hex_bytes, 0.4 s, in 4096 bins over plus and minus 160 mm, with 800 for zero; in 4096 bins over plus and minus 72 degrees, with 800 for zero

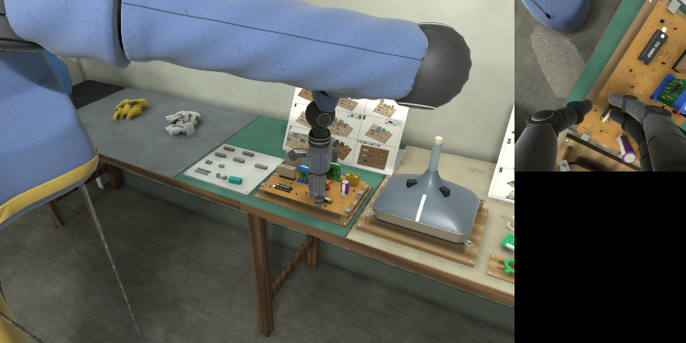R 135 696 961, 0 100 3, 8 -3 100, 28, tips 0 -25 177, 15 23 178, -15 28 179. Base. Camera 1520, -3 53 85, 100 6 0

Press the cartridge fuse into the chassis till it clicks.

89B8B86CA800800800DA6800800800800800800800850804800800800
